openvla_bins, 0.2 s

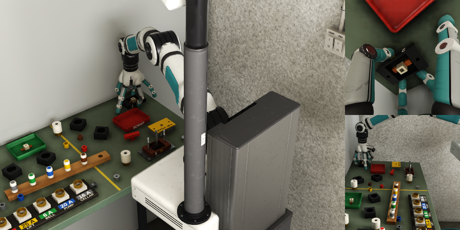R -164 -64 2257, 1 82 57, -63 -44 64, 63, tips 0 -40 147, 96 -31 142, 22 32 146, -23 32 146, -89 -29 145. Base. Camera 1250, -1 -82 -57

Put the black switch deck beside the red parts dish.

128 128 128 128 128 128 127 128 123 128 134 126 123 132 133 128 125 133 128 120 125 124 128 128 128
